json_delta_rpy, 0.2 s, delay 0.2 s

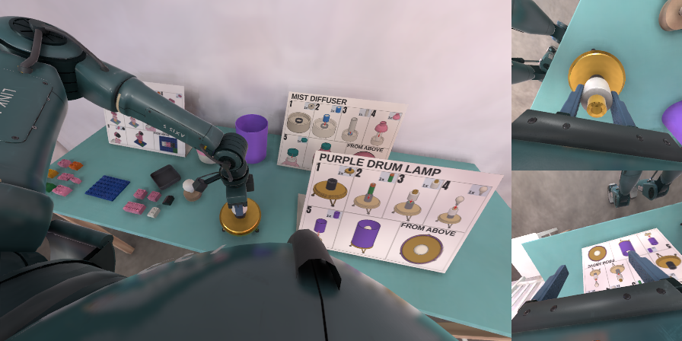R 273 -370 355, 0 0 -100, 0 100 0, 110. L 353 134 118, 0 0 -100, 93 37 0, 47. Base. Head 14 49. Camera 105 19 572, 64 16 -75, 25 -97 0

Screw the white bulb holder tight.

{"left": {"rotation": {"roll": 0.0, "pitch": 0.0, "yaw": 0.9}, "grip": 0.53}}
